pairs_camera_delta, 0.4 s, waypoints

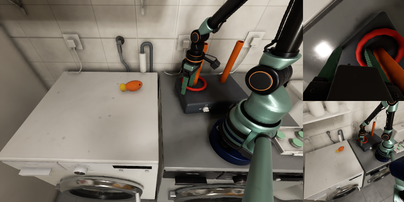R 165 -61 635, 0 69 72, 64 -56 53, 57. Camera 507, 0 -69 -73

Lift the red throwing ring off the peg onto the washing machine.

position x=-1 y=+2 z=+2 rotation rx=+0.1 ry=+0.0 rz=+0.0 grip=-40
